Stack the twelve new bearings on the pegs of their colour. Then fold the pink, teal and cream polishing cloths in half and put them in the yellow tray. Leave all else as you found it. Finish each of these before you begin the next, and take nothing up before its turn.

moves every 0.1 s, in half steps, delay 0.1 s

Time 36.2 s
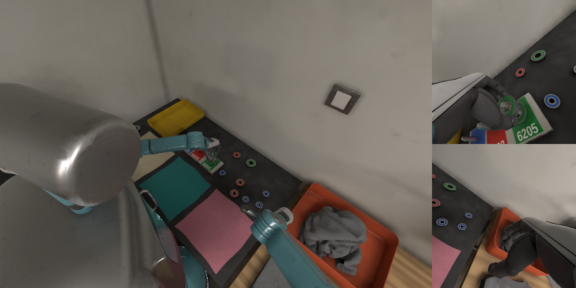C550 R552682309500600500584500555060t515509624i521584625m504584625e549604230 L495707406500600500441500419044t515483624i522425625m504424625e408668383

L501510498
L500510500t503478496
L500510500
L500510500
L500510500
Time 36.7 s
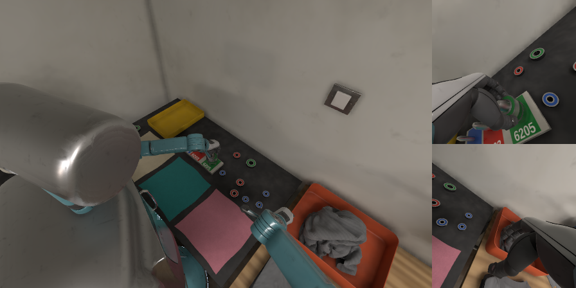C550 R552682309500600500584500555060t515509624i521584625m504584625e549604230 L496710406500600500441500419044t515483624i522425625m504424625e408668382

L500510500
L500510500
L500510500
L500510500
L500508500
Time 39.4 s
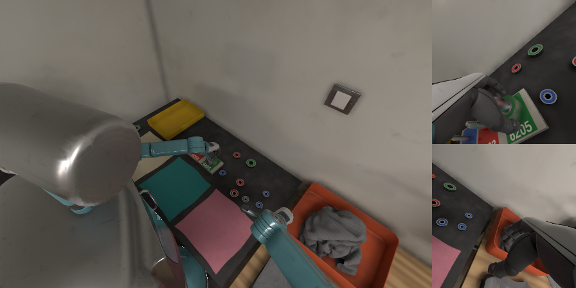C550 R552682309500600500584500555060t515509624i521584625m504584625e549604230 L495714406500600500441500419062t515492625i521415626m504415625e408669381

L499444502
L496422502e501480527
L485416508
L467426517500498500500t500501500i500498500m500497500
L448450527498492499500
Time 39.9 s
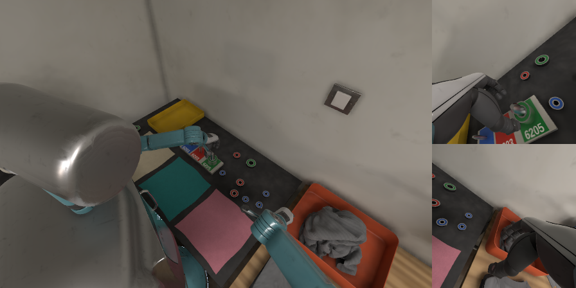C550 R552682309500600500584500555060t515509624i521584625m504584625e549604230 L492695408500600500442501419063t515492625i521414626m504415625e406664387

L432478534500484500500t500501500m500498500
L422494538499482502500
L421500540499484502500
L419502542500484500500
L419504542500484500500
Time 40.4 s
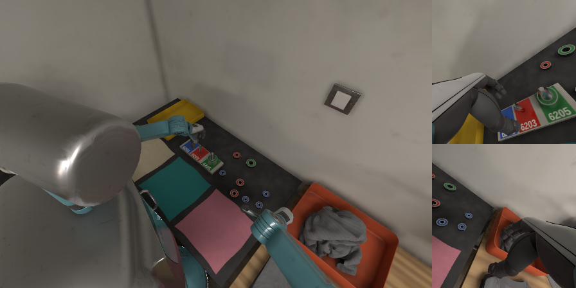C550 R552682309500600500584500555060t515509624i521584625m504584625e549604230 L474693417501600500453500412065t515493625i521413626m504413625e393660389

L419502542500486500500
L419502542500486500500e432462499
L421502540500484500500e436462495
L419502539502484501500
L418502540500486503500
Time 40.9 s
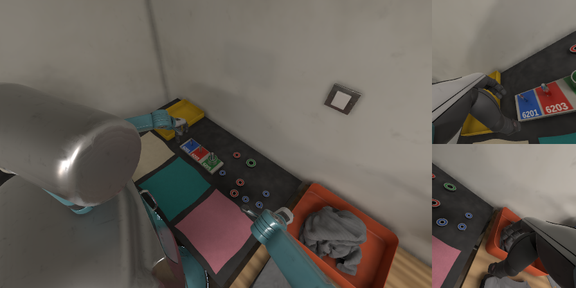C550 R552682309500600500584500555060t515509624i521584625m504584625e549604230 L453693428501600500466500406065t515493625i521413626m504413625e374652389

L419504542499486502500
L419504542500484500500
L419502542502484501500
L419502539502484501500
L419504539500484500500
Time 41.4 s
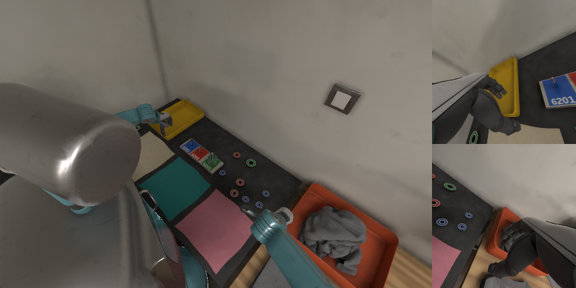C550 R552682309500600500584500555060t515509624i521584625m504584625e549604230 L431694439501600500479500402065t515493625i521413626m504413625e361646383

L419504542500486500500
L419502542502486501500
L418502540500484503500
L418502540499484502500e484490488
L421502540500486500500e487490491
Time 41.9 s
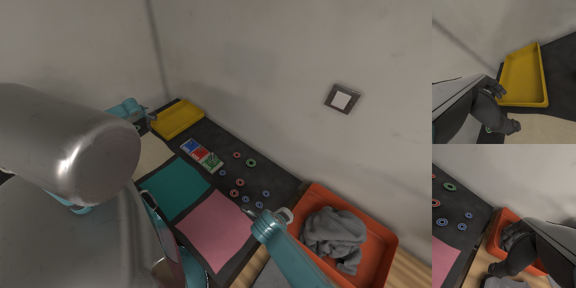C550 R552682309500600500584500555060t515509624i521584625m504584625e549604230 L410694450501600500493500400065t515493625i521413626m504413625e355646376

L421502540502486501500e489492491
L418504540502484501500e494494495
L419504542500484500500e496494499
L422506538500482500500e499496504
L426512537502482501500e502498507
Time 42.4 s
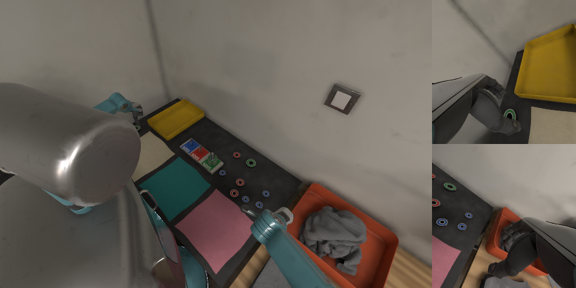C550 R552682309500600500584500555060t515509624i521584625m504584625e549604230 L388695462501600499507499400065t515493625i521413626m504413625e352643374

L439534532502488501500
L452558525502494501500
L474576515
L490582505
L500566500500500500500
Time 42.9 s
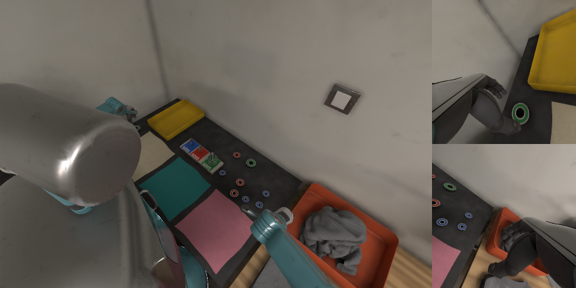C550 R552682309500600500584500555060t515509624i521584625m504584625e549604230 L376709468501600500514500401066t515493625i521413626m504413625e355645376

L501540498
L501518498
hold
hold
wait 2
L500506503
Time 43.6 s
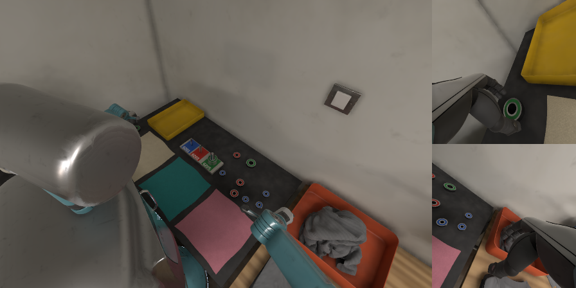C550 R552682309500600500584500555060t515509624i521584625m504584625e549604230 L376717468501600500514500401066t515493625i521413626m504413625e358649377

L502514504502500501500
L503518503
L500520500
L500518500
L500516500
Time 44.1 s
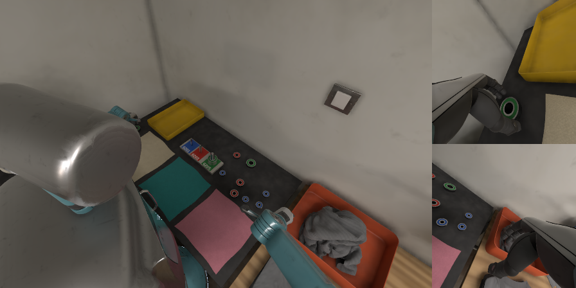C550 R552682309500600500584500555060t515509624i521584625m504584625e549604230 L376720469500600500514500401066t515493625i521413626m504413625e360651377

L498512499
L500508500
hold
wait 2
Lt500496500i500504500m500506500
Lt500490500i500510500m500511500
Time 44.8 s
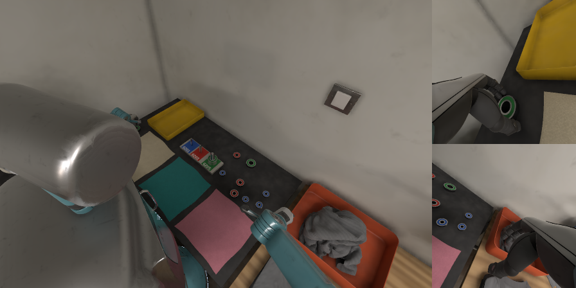C550 R552682309500600500584500555060t515509624i521584625m504584625e549604230 L376723469500600500514500401065t515493625i521413626m504413625e361652377

Lt500489500i500511500m500512500
Lt500490500i500511500m500512500
Lt500502500i500506500m500505500
Lt500499499i500503499m500502499
Lt500489498i500506498m500503498
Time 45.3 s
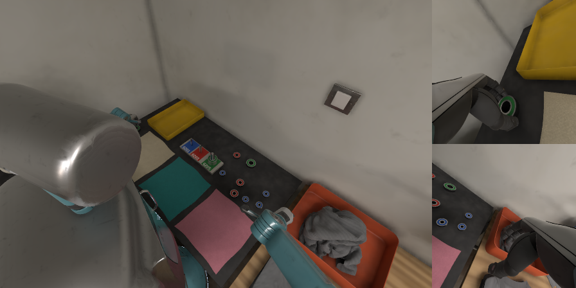C550 R552682309500600500584500555060t515509624i521584625m504584625e549604230 L376723469500600500514500401046t515486625i521425626m504425626e361652377

Lt501479496i500510498m500505498
Lt501478496i500512498m500506498
Lt502478496i499513498m501509498
Li499514497
hold
Lt501478496
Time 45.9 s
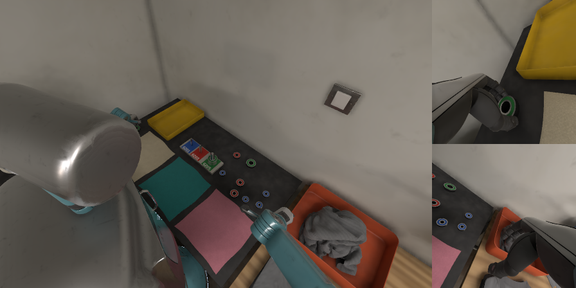C550 R552682309500600500584500555060t515509624i521584625m504584625e549604230 L376723469500600500514500401044t515484624i521426625m504425625e361652377

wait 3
L500492500
L500484500
L500468500
L500454500
L500436500
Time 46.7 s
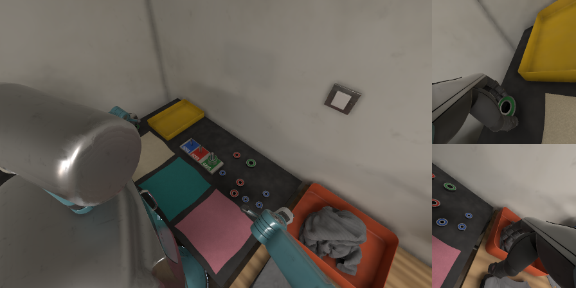C550 R552682309500600500584500555060t515509624i521584625m504584625e549604230 L376718469500600501515500401044t515485624i521426625m504426625e359650377

L503424500e473466501
L507418498
L514422493
L533438483499506502500
L552458473499512502500
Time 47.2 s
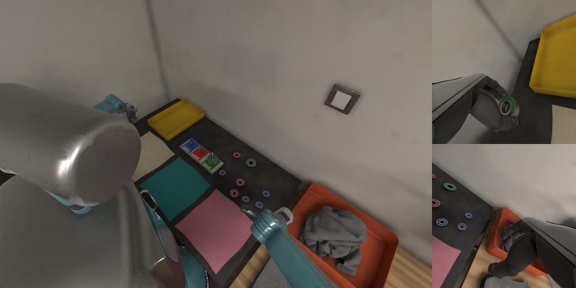C550 R552682309500600500584500555060t515509624i521584625m504584625e549604230 L378699468500600501514501401044t515485624i521426625m504426625e353643376

L564478468500514500500
L570492465498512499500
L574498463498512499500e502502501
L574500463500514500500e503500503
L572500462500514500500e506502505
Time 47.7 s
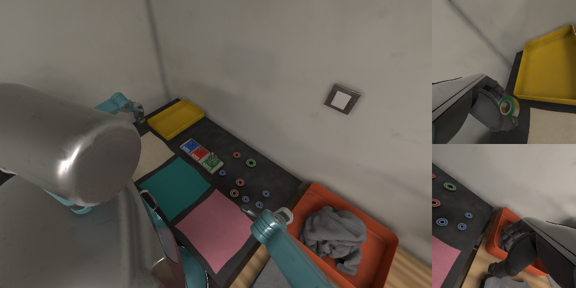C550 R552682309500600500584500555060t515509624i521584625m504584625e549604230 L394694459500600500504500400044t515485624i521426625m504426625e352644375

L574500463498514499500
L574500463498514499500
L574498463500514500500t503478496
L574498463500514500500
L574498463498514499500
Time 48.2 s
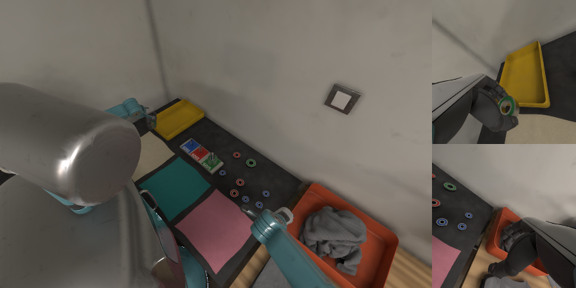C550 R552682309500600500584500555060t515509624i521584625m504584625e549604231 L414694449499600501491500400044t515485624i521426625m504426625e355645377

L574498463498514499500e519500524
L574498463500514500500e521496528
L571500463500514500500
L574500463498514499500
L574500463498512499500
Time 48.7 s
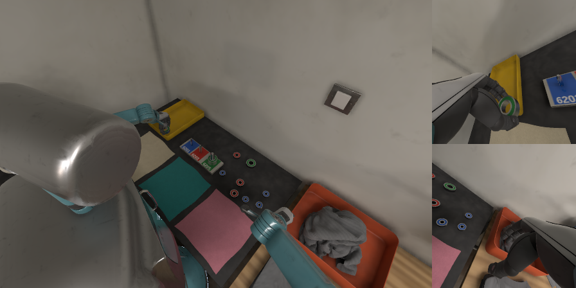C550 R552682309500600500584500555060t515509624i521584625m504584625e549604231 L435695438499600500477500403044t517485624i521426625m504426625e363646385

L574498463500512500500t500477496m500508498
L572498462500514500500
L572498462498514499500
L574498463498514499500
L574500463498514499500
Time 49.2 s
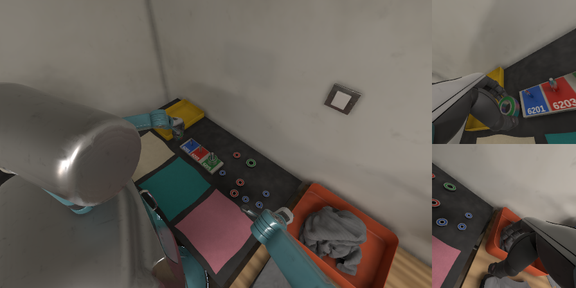C550 R552682309500600500584500555060t515509624i521584625m504584625e549604231 L454694427499600500465500406044t516484624i521426625m504426625e376652390

L574500463500514500500
L573500465500514500500
L574498463500514497500
L572498462500514497500
L572500462500514500500
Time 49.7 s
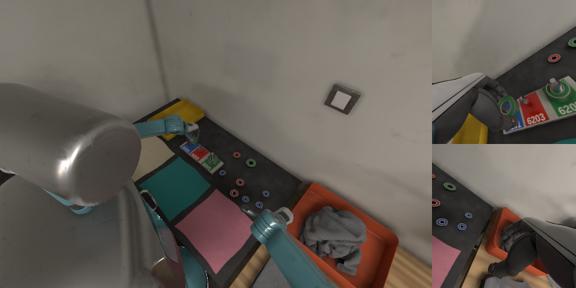C550 R552682309500600500584500555060t515509624i521584625m504584625e549604231 L472694418500600500455500411044t515484624i521426625m504426625e389658390

L574500463500514500500
L574498463500514500500
L570500465498512499500
L552510473498510499500
L533518483500506500500e524504494
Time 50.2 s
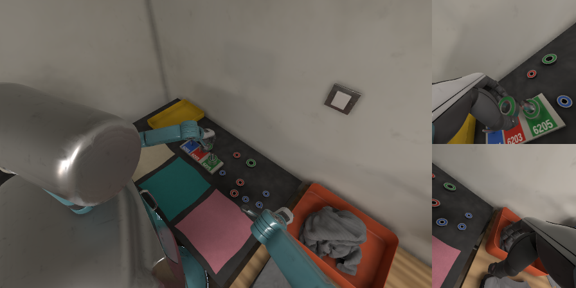C550 R552682309500600500584500555060t515509624i521584625m504584625e549604231 L491694408499600500444500417044t515484624i521426625m504426625e406664387

L515520492e508502497
L504516498e500504497
L500510500
hold
hold
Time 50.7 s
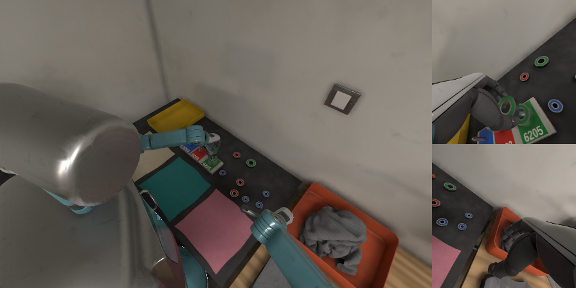C550 R552682309500600500584500555060t515509624i521584625m504584625e549604230 L496699406499600500442500419044t515484624i521426625m504426625e410665386

L498500499
hold
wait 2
L500500500
L501502498
L501506498
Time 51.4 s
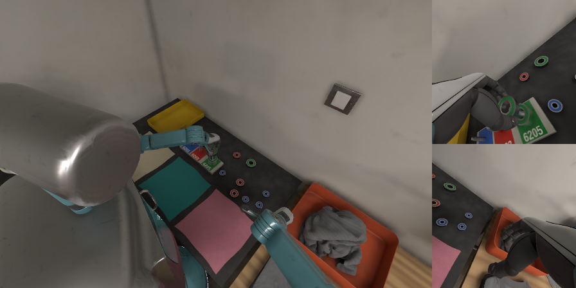C550 R552682309500600500584500555060t515509624i521584625m504584625e549604230 L496699406500600500442500419044t515484624i521426625m504426625e409665386

L500510500
L500510500
L500510500
L500510500
L500510500
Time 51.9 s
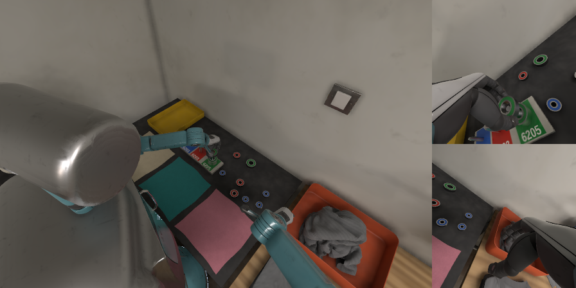C550 R552682309500600500584500555060t515509624i521584625m504584625e549604230 L496702406499600500442500419044t515484624i521426625m504426625e409666385

L500510500
L500510500
L500510500
L498510499
L498510499
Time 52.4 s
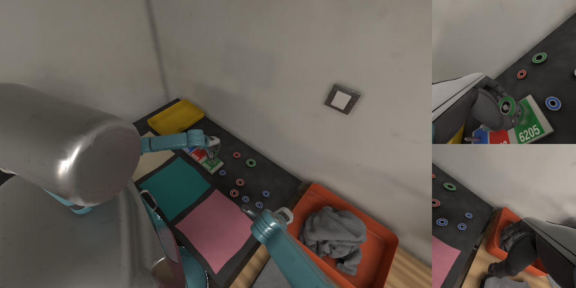C550 R552682309500600500584500555060t515509624i521584625m504584625e549604230 L496704406500600500442500419044t515484624i521426625m504426625e409666385

L500510500
L500510500
L500510500
L500510500
L500508500501500498500
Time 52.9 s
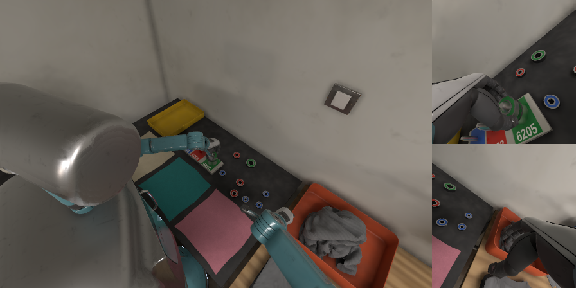C550 R552682309500600500584500555060t515509624i521584625m504584625e549604230 L496707406499600500442500419044t515484624i521426625m504426625e408667384

L500508500
L500510500
L500510500
L500508500
L500504500
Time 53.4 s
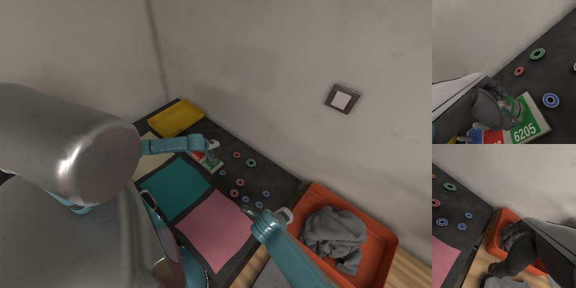C550 R552682309500600500584500555060t515509624i521584625m504584625e549604230 L496710406500600500442500419044t515484624i521426625m504426625e408668383

L500502500
L500502500
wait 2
Lt501483497i500510498m500507498
Lt500494500i500503500m500502500
Lt500501500i500499500m500499500
Lt500501500i500499500m500499500
Lt500501500i500498500m500498500
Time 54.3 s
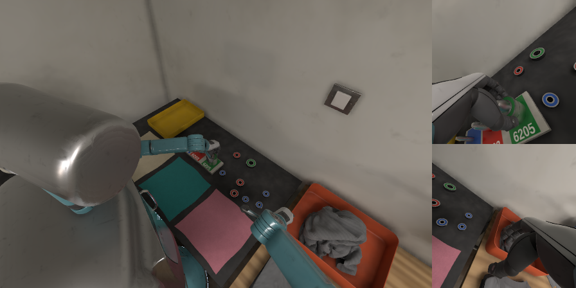C550 R552682309500600500584500555060t515509624i521584625m504584625e549604230 L496711406500600500442500419047t515486625i521425625m504424626e408668383

Lt500502500i500498500m500498500
Lt500505500i500494500m500493500
Lt500507500i500491500m500491500
Lt500504500
Lt500501500
hold
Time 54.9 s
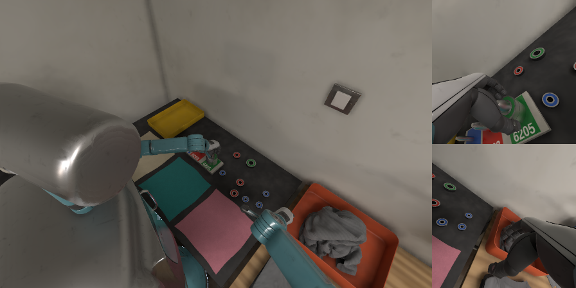C550 R552682309500600500584500555060t515509624i521584625m504584625e549604230 L496711406500600500442500419063t515493625i521415625m504415626e408668383

hold
L500488500
L500472500
L499444502
L493426502
L476426506499498502500e488478526
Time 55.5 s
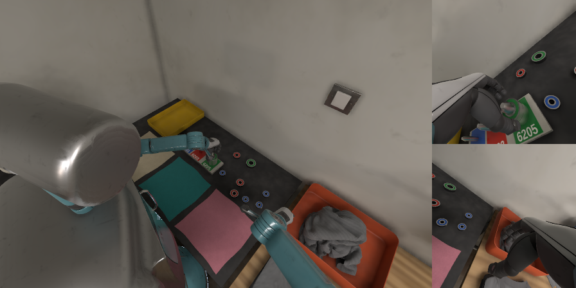C550 R552682309500600500584500555060t515509624i521584625m504584625e549604230 L496705406500600500442500419063t515492625i521415625m504414626e408667384

L455444509499492502500t500497500i500503500m501503500e472478523
L437468515500484500500i500502500m501501500
L425490517500478500500t500490499i500506500m500504499
L418500522500476500500t500499500i500501500m500501500
L414502521499478502500t500492500i500506500m500504500
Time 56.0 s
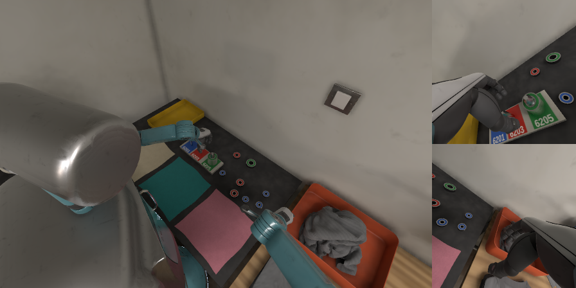C550 R552682309500600500584500555060t515509624i521584625m504584625e549604230 L483692409501600500451500413056t515488624i521418625m504416625e399662388

L411502521499478502500t500503500i500499500m500501500
L412502522502478501500
L414502521502478501500
L414502521499478502500
L411502521499478502500
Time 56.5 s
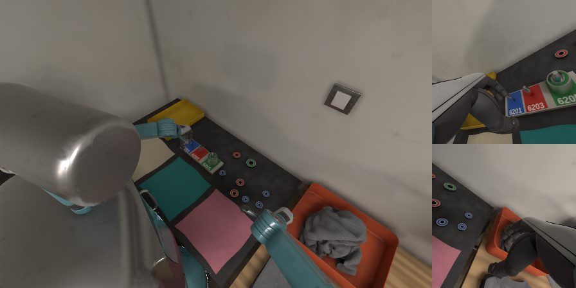C550 R552682309500600500584500555060t515509624i521584625m504584625e549604230 L460693415500600500469500405054t515488624i521419625m504419625e379657387

L411502521500478500500
L412502519502478501500
L412502522500478503500
L412502522499478502500
L411502521500478500500e451486453
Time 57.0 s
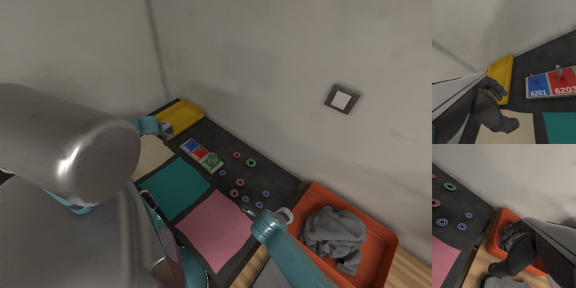C550 R552682309500600500584500555060t515509624i521584625m504584625e549604230 L436693421500600500489500401055t515488624i521418625m504418625e361649380

L412502519502478501500e457488452
L412502519502478501500e465492452
L412502522502478501500e469494450
L411502521500476503500e474496454
L412502519500478503500e478496458
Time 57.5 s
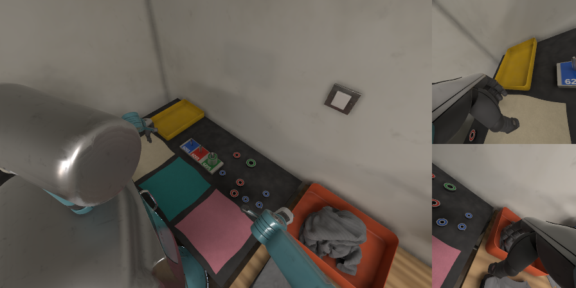C550 R552682309500600500584500555060t515509624i521584625m504584625e549604230 L413694427501600500509500400055t515488624i521418625m504418625e350646367

L414504521500478500500e480494459
L412502522500478500500
L411502521502478501500
L411502521502478501500
L411502521500478500500e498508475
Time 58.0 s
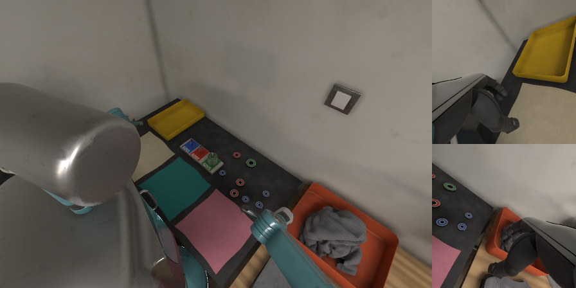C550 R552682309500600500584500555060t515509624i521584625m504584625e549604230 L387694433500600500531500405055t515488624i521418625m504418625e344645355

L414502521500478500500e505518475
L414502521502478501500
L414502521500478503500
L414502521499478502500
L423504519500476500500
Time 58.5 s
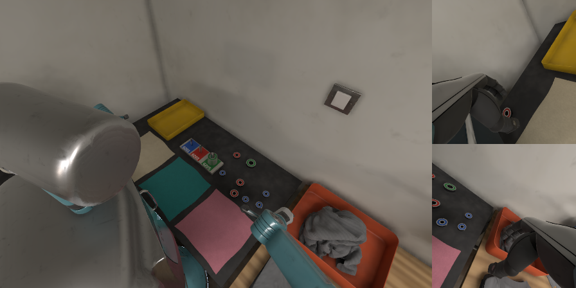C550 R552682309500600500584500555060t515509624i521584625m504584625e549604230 L365695439500600500548500412055t515488624i521418625m504418625e344647351

L433512516502474501500
L443536514
L454562511502494501500
L474580506e513520500
L490584502e517524504
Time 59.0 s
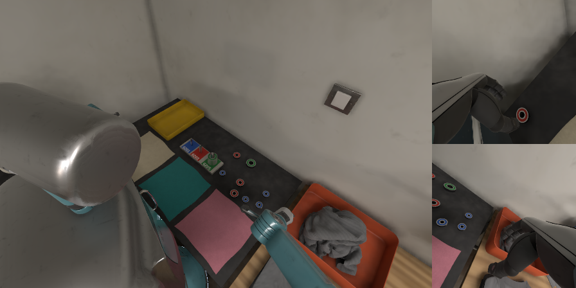C550 R552682309500600500584500555060t515509624i521584625m504584625e549604230 L348702443500600500562499421055t515488624i521418625m504418625e346649352

L500564500
L501540498
L501520498
hold
hold
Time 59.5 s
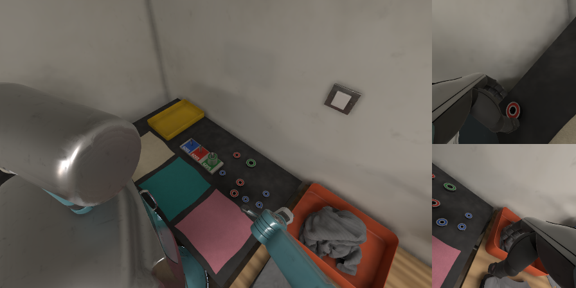C550 R552682309500600500584500555060t515509624i521584625m504584625e549604230 L347717443500600500562500421055t515489624i521418625m504418625e349653353

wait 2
L500506500
L500512500
L500518500
L500520500
L500518500
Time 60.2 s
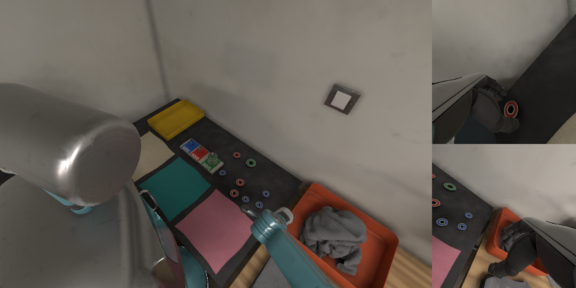C550 R552682309500600500584500555060t515509624i521584625m504584625e549604230 L347719443500600500562500421055t515488624i521418625m504418625e350654353

L500514500
L500510500
L500508500
hold
hold
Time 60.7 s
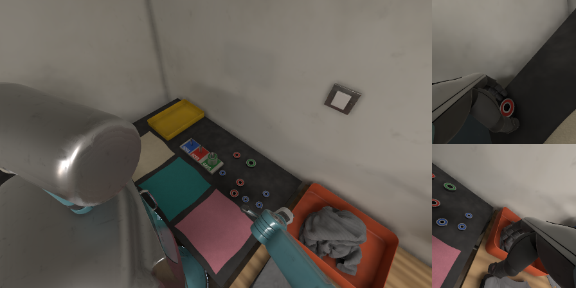C550 R552682309500600500584500555060t515509624i521584625m504584625e549604230 L347723443500600500562500421055t515489624i521418625m504418625e352656354

Lt500497500i500503500m500503500
Lt500491500i500508500m500508500
Lt500488500i500512500m500512500
Lt500489500i500512500m500512500
Lt500490500i500511500m500511500
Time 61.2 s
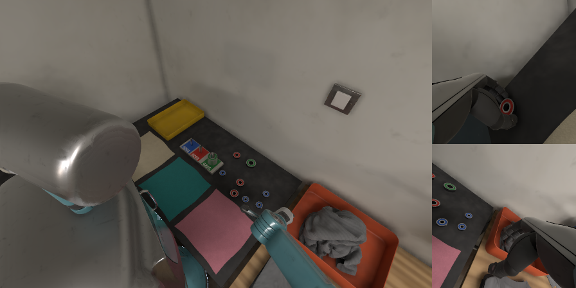C550 R552682309500600500584500555060t515509624i521584625m504584625e549604230 L347723443500600500562500421037t515480624i521428626m504428625e352656354

Lt500501500i500501500m500501500
Lt500493498i499504498m500502498
Lt501484496i499508497m500504497
Lt501478494i499512496m500506497
Lt501480495
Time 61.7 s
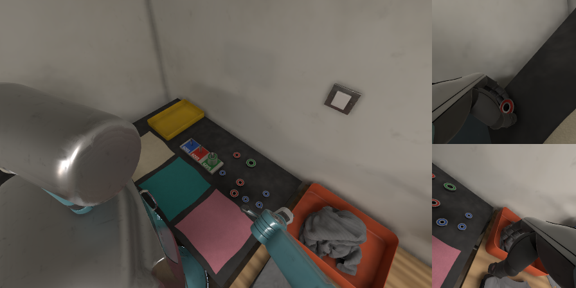C550 R552682309500600500584500555060t515509624i521584625m504584625e549604230 L347723443500600500562500421033t515478624i521431625m504430625e352656354

Lt501480495i499513497m501508498
hold
hold
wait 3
L500492500
L500484500
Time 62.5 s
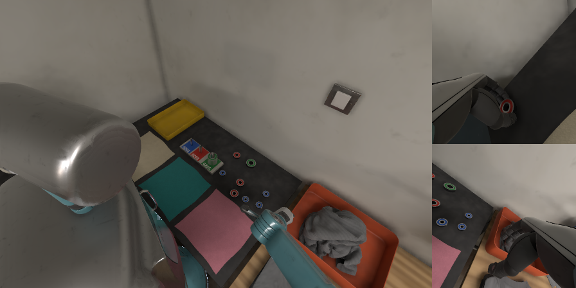C550 R552682309500600500584500555060t515509624i521584625m504584625e549604230 L347723443500600500562500421032t515478624i521431625m504430625e352656354

L500468500
L500454500
L500436500
L501424498e476468498
L507418498e476466500
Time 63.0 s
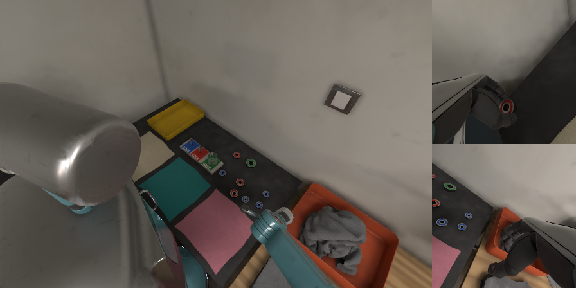C550 R552682309500600500584500555060t515509624i521584625m504584625e549604230 L347710443500600500562500421032t515478624i521431625m504430625e349653352

L515422497e480472501
L532440496500508500500
L551462493500516500500
L567482489498520499500
L579494488497522500500
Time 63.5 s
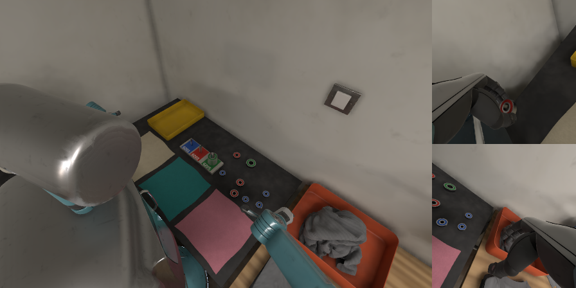C550 R552682309500600500584500555060t515509624i521584625m504584625e549604230 L356695442500600501556501417032t515478624i521431625m504430625e344646352

L583500490500522500500
L583500487500522500500
L583500487498522499500e504500514
L583500487498522499500e506500518
L583500487500522500500e507502519
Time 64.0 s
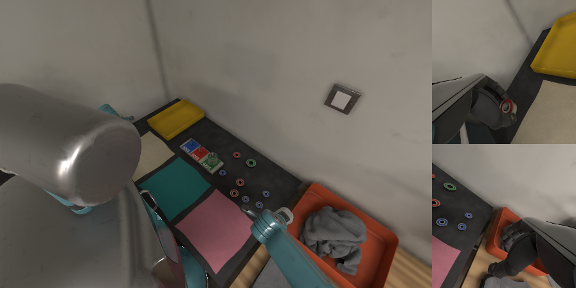C550 R552682309500600500584500555060t515509624i521584625m504584625e549604230 L378695438500600500538500407032t515478624i521431625m504430625e345648354

L583500487500522500500e509504523
L584500488498522499500e511504528
L583500490498522499500e514506530
L581500488500522500500e515504534
L583500487501522498500e517502536
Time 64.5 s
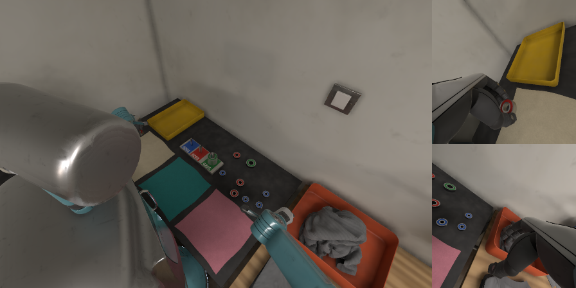C550 R552682309500600500584500555060t515509624i521584625m504584625e549604231 L400695435499600500518500402032t515478624i521431625m504430625e348649361

L583498487500522497500
L581498488498522499500
L581500488500522500500
L583500487500522500500
L583500487498522499500
